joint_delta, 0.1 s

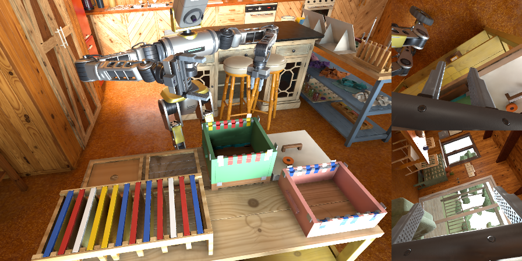R joints 107 70 -97 111 24 -11 -12, 573 -219 545, 86 50 5, -1 -9 100, 110. L joints 71 85 -74 141 86 -90 -11, 271 293 246, -1 1 -100, 92 39 0, 36. Torso joints 436. Base. Camera 1086 -512 821, -70 36 -62, 48 88 -4

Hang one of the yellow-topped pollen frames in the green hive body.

R474551495524548361681500 L499500499500498501500500 B500500500
